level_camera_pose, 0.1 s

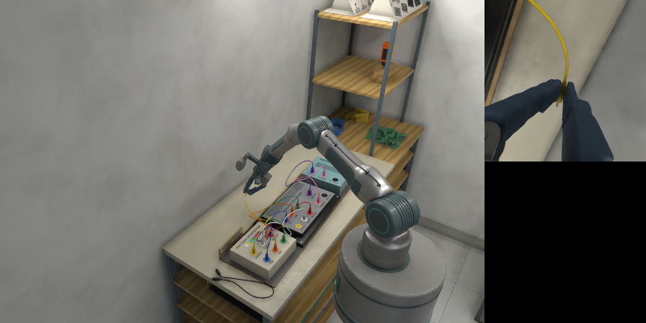R 4 1221 1592, -45 89 9, -80 -45 40, 8. Base. Camera 1325, -1 55 83, 100 2 0
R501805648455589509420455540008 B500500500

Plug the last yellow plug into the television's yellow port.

R501805648455589509420455540006
